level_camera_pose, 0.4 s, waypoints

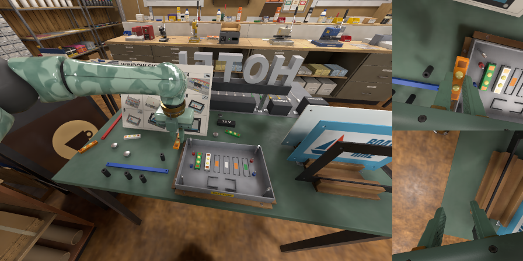R 500 304 94, 0 100 0, -36 0 93, 40. L -65 348 318, 0 100 -1, 99 0 -16, 17. Base. Head 0 44. Camera 447, 0 70 72, 100 0 0
R625576274500600500464500593040 L484587330500600499599500484017 B500500500 E500500

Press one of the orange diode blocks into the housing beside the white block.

R625576273500600500464500593040 L517591320501600500599500485000
